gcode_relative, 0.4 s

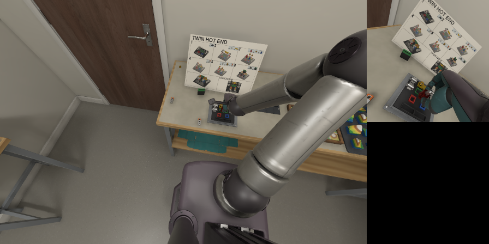R 486 9 96, 5 1 -100, 100 -5 5, 8, tips 15 31 124, 15 62 125, 7 45 63, -10 43 56, -22 42 51. Base. Camera 5 163 791, 46 7 -88, 14 -99 0

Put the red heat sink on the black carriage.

G91 G1 X-1.1 Y3.1 Z-21.4 A0.0 B0.0 C0.0 S0.0
M100 (thumb) 0.0 -7.1 3.0
M100 (index) -1.2 8.0 3.0
M100 (ring) 0.1 -0.1 1.3
